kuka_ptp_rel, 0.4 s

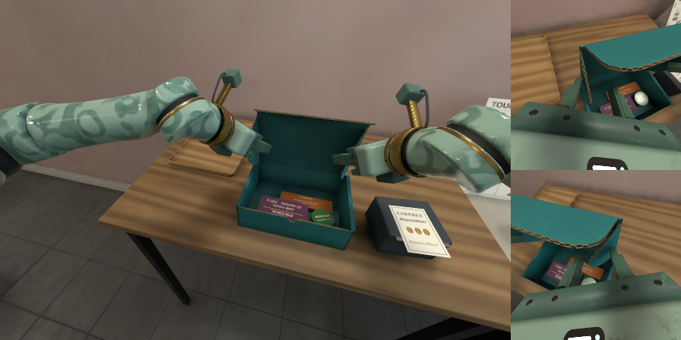R joints 105 45 -85 124 -150 77 33, 575 -92 193, 69 35 -63, 50 -86 7, 50. L joints 101 48 -80 124 -148 75 27, 577 111 193, 68 -37 -63, -53 -85 -8, 49. Torso joints 216. Base. Head 14 42. Camera 203 20 455, 72 18 -67, 24 -97 0

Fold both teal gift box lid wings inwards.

R: PTP_REL {A1 -1.32, A2 2.51, A3 1.10, A4 -0.31, A5 4.97, A6 -6.03, A7 -5.61}
R: GRIP(49.3)
L: PTP_REL {A1 -1.45, A2 2.31, A3 1.09, A4 -0.50, A5 5.20, A6 -5.86, A7 -5.69}
L: GRIP(48.7)
